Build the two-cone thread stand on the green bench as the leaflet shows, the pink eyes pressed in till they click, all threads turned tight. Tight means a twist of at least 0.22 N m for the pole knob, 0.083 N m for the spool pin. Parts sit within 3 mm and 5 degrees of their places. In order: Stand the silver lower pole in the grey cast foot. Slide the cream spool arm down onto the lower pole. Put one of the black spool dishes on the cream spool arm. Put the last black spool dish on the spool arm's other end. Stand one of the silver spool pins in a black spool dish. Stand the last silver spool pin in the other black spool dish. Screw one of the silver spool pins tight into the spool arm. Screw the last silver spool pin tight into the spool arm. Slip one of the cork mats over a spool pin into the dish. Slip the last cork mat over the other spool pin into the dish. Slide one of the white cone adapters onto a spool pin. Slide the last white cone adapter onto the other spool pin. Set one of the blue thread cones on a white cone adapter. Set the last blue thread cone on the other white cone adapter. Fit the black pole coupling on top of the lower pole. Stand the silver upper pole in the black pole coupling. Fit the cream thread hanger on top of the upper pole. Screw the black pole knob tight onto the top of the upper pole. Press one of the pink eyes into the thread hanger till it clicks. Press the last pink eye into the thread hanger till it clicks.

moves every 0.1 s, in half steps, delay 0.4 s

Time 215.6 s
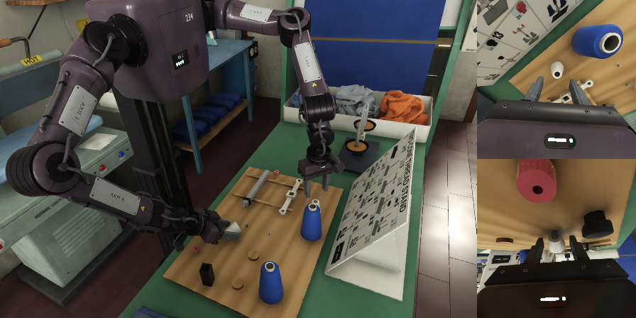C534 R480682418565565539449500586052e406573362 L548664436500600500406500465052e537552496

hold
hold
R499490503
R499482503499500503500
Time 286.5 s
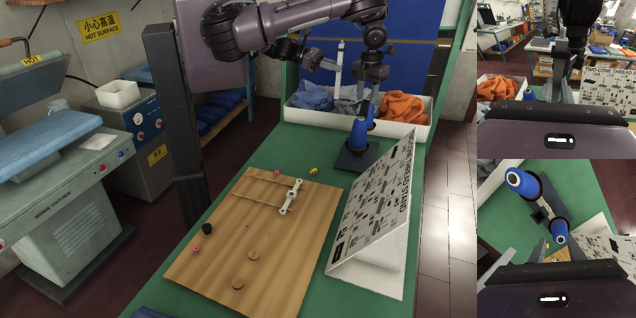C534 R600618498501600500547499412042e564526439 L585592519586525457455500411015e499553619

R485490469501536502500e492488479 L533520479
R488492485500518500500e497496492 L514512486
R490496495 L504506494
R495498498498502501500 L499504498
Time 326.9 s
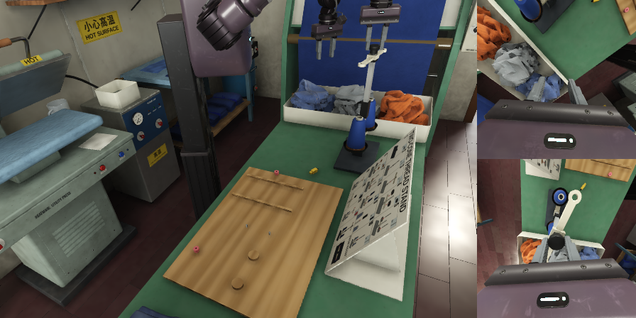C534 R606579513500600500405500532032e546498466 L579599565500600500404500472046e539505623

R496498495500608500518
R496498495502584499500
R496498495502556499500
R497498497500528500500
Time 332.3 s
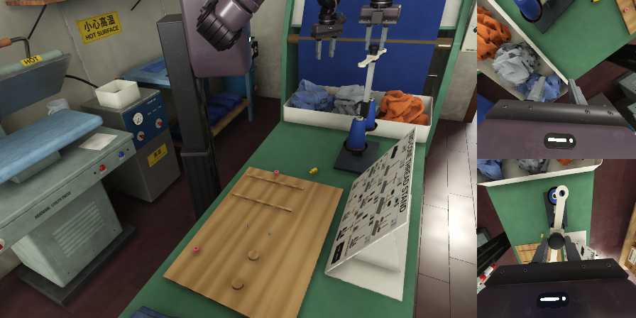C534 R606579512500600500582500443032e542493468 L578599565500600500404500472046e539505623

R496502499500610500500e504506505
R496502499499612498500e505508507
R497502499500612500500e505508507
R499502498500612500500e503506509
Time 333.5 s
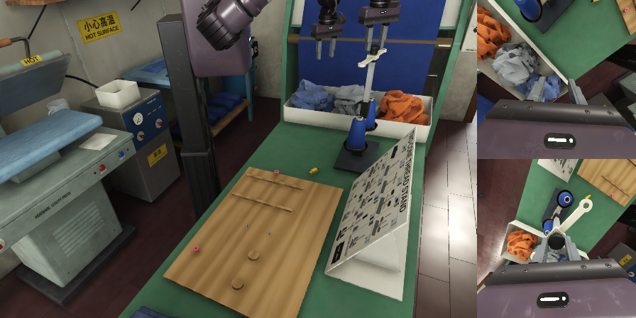C534 R606579513500600500400500501032e546498466 L579599565500600500404500472046e539505623

R498502494500612500500e503506508
R498502494503608501518
R496502495500584500500
R497502497500554500500
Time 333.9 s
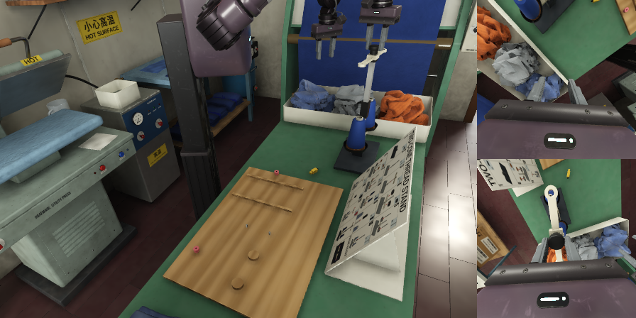C534 R606579513500600500427500568032e546498466 L579599565500600500404500472046e539505623

R497500497500526500500
hold
R495498498
R493498498500500500500
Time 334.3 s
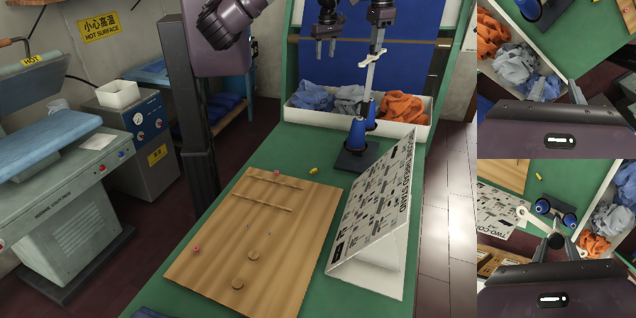C534 R607579513500600500505500600032e547500466 L579599565500600500404500472046e539505623

hold
R497500497
hold
hold
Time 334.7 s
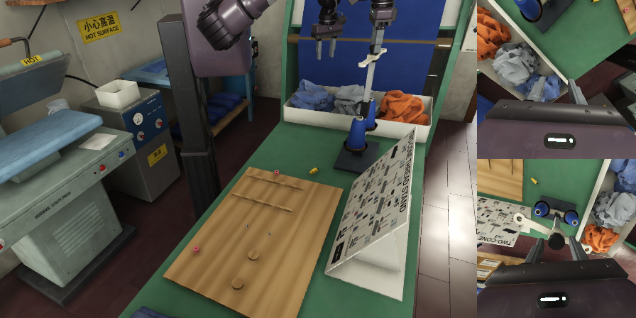C534 R607579513500600499517501599050e548501465 L579599565500600500404500472046e538505623

hold
R495498498502478499500e497494510
R496498499500452500500
R496498499500422500500
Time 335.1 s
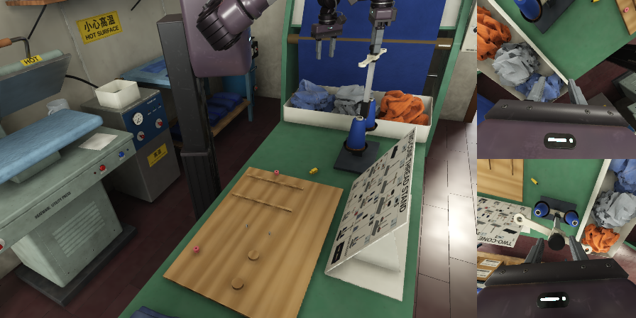C534 R607579513500600499517501599050e548501465 L579599565500600500404500472046e538505623

R496498499500400500500
R497498499500390500500e485478516
R497498499500388500500
R495500498500388500500
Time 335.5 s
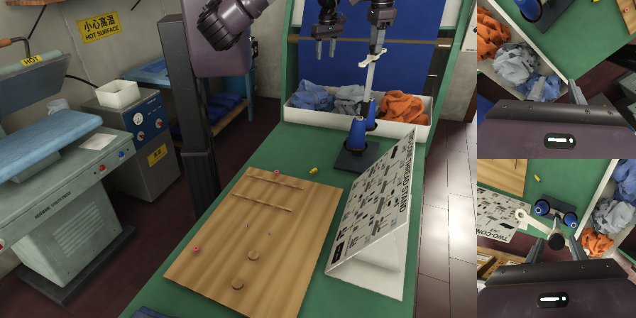C534 R607579513500600500505500600050e547500466 L579599565500600500404500472046e538505623

R493500498500388500500
R495498498500390500500
R495498498500390500500e498498507
R495498498500388500500e504506501
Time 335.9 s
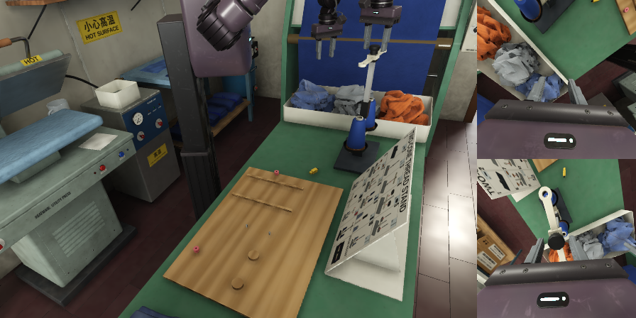C534 R607579513500600500428500569050e543495468 L579599565500600500404500472046e538505623

R494500496500388500500e504506501
R496498495500388500500e501504504
R496498495500388500500e501502504
R495498498500388500500e501502504
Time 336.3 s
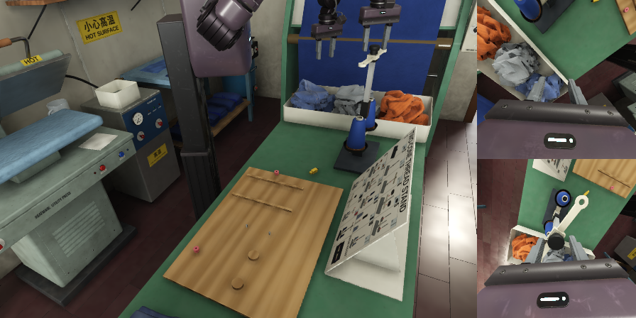C534 R606579513500600500400500492050e541492470 L578599565500600500404500472046e539505623

R495498498500388500500e503504503
R496500495500388500500e503506503
R498500494500390500500e503506503
R498500494500390500500e503506503
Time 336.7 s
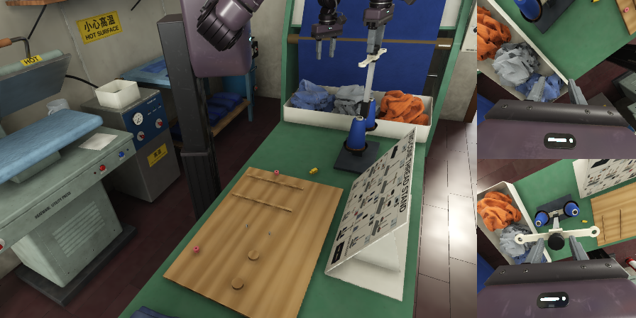C534 R606579513500600500441500419050e541491469 L579599565500600500404500472046e539505623

R498498494500388500500e504504505
R497498497500388500500e502504506
R497498497500394500460e504504505
R497500497500416500460
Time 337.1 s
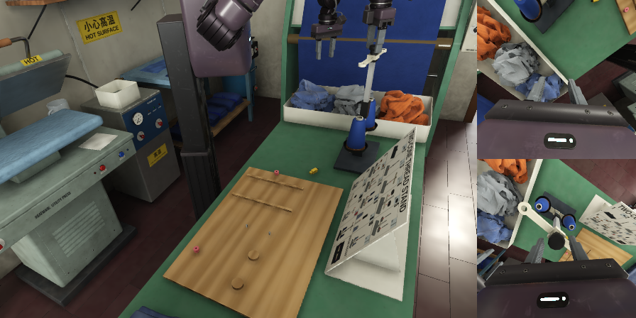C534 R606579513500600500521500402050e541491469 L579599565500600500404500472046e539505623

R499500496500444500460e506508504
R497498497500472500500
R497498497500492500461
hold
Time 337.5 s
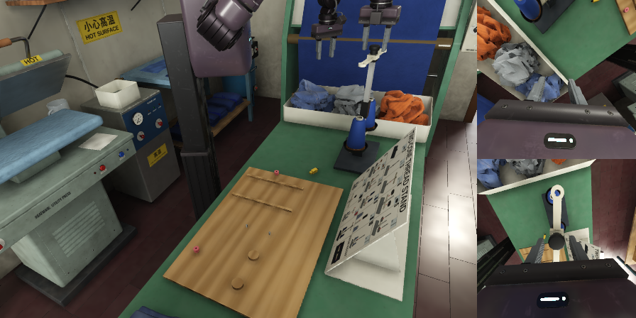C534 R606579512500600500587500450050e540491469 L579599565500600500404500472046e539505623

hold
hold
hold
hold
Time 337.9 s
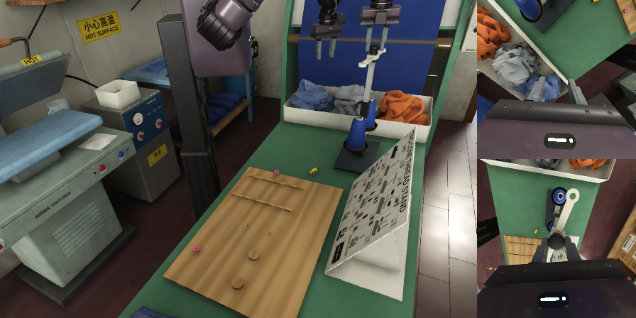C534 R606579512500600500597500475032e541491469 L579599565500600500404500472046e539505623

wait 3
R495496498500522500500
R496496499500550500500
R496498499500578500500
R495498498502600499500
R495498498502610499500
R496498499502612499500
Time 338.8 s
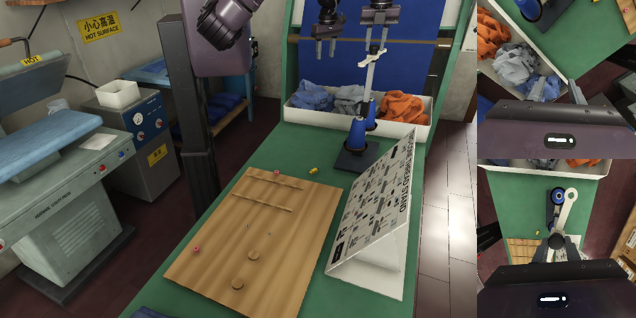C534 R606579512500600500593500463032e541492469 L579599565500600500404500472046e538505623

R496498499500610500500e513520502
R496498499500612500500e503506509
R496498499500612500500e500500511
R496498499500612500500e503504509
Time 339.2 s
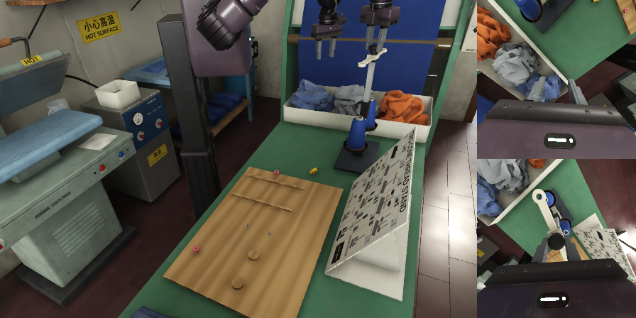C534 R606579513500600500542500409032e544496466 L579599565500600500404500472046e538505623

R497498499500612500500e503506509
R497498499500612500500e503506509
R497498499500612500500e503506509
R497498499500612500500e502504510
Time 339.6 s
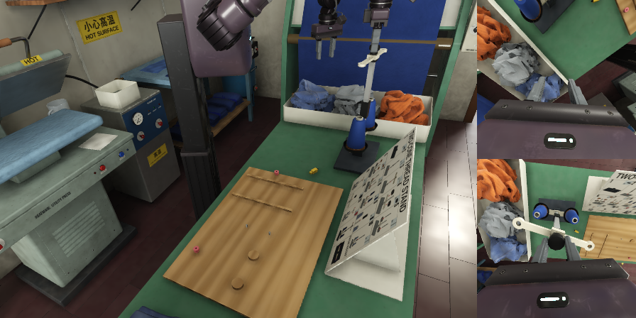C534 R606579513500600500460500408032e546498466 L579599565500600500404500472046e538505623

R497498497500612500500e502502510
R497498497500612500500e503506509
R499498496500612500500e503506509
R499498496500612500500e502504510
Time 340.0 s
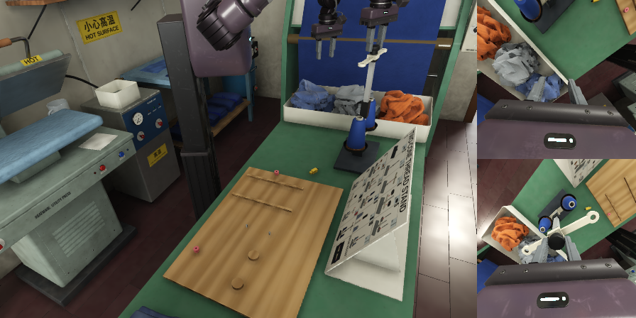C534 R606579513500600500409500459032e546498466 L579599565500600500404500472046e538505623

R498498494500612500500e502502510
R496498495500612500500e503506508
R496498495500612500500e505508507
R496498495500608500518
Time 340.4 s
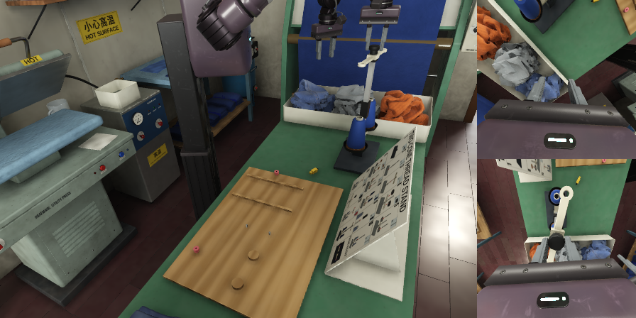C534 R606579513500600500409500542032e546498466 L579599565500600500404500472046e538505623

R496498495500584500500e508514504
R496498495500554500500e501502508
R495498498500526500500
R495500498500508500500
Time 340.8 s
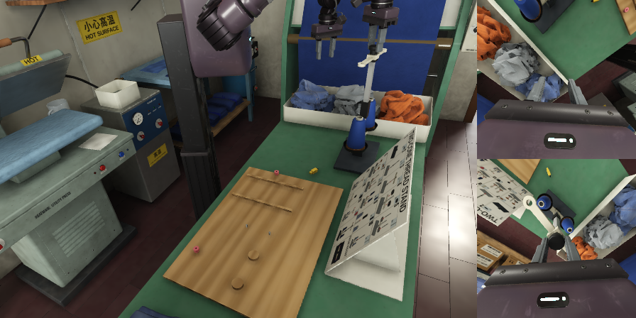C534 R607579513500600500471500596032e546499466 L579599565500600500404500472046e538505623

hold
hold
hold
hold
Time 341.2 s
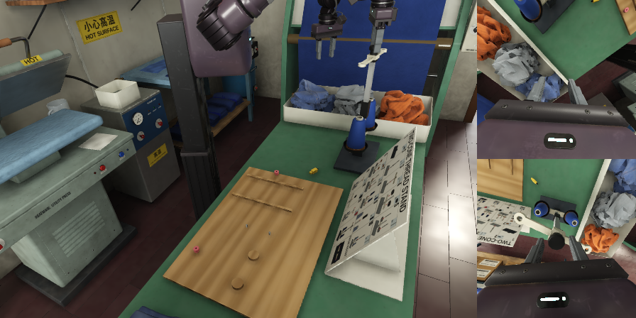C534 R607579513500600500517500599050e547499466 L579599565500600500404500472046e538505623

hold
R495498498500478500500
R496498499500452500500
R496498499500422500500e489484517
R496498499500400500500
R496498499500392500500
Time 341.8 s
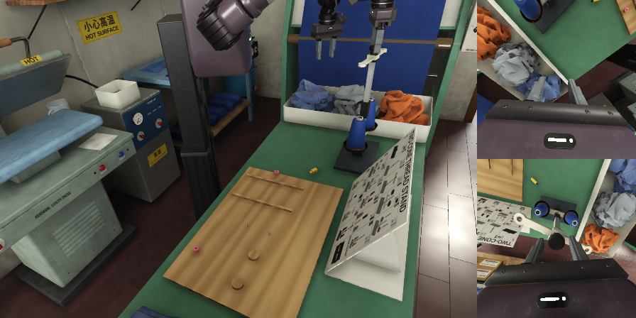C534 R607579513500600500515500599050e547500466 L579599565500600500404500472046e539505623

R496498499500388500500e483480519
R495498498500388500500
R495498498500388500500e496496508
R495500498500388500500e503504503
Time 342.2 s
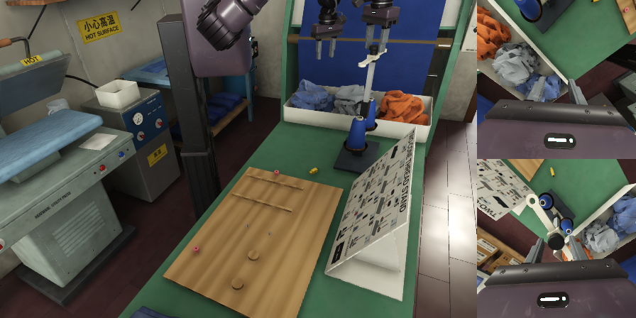C534 R606579513500600500453500588050e544496468 L579599565500600500404500472046e538505623

R497500497500390500500e501504504
R495498498500388500500e500502506
R495498498500388500500e499502504
R494498496500388500500e503504503
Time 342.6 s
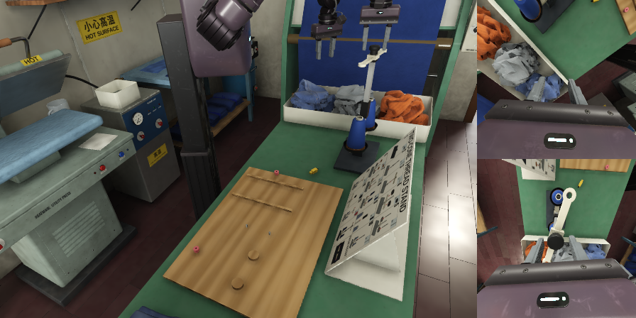C534 R606579513500600500403500523050e541492470 L578599565500600500404500472046e539505623

R494498496500388500500e503504503
R496498495500390500500e503504503
R496500495500390500500e503504503
R497500497500388500500e503506503
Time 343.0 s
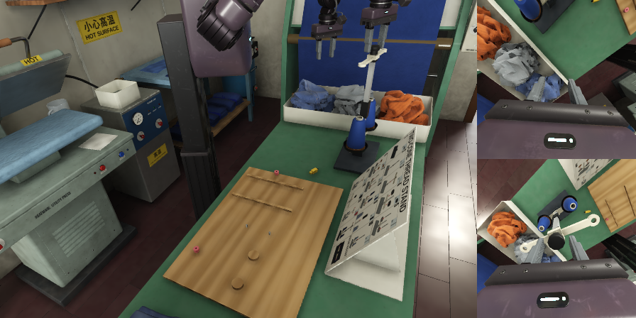C534 R606579513500600500419500442050e541491470 L579599565500600500404500472046e539505623

R496500495500388500500e504506505
R496498495500388500500e504504505
R499498496500388500500e504504505
R499498496500388500500e504506505
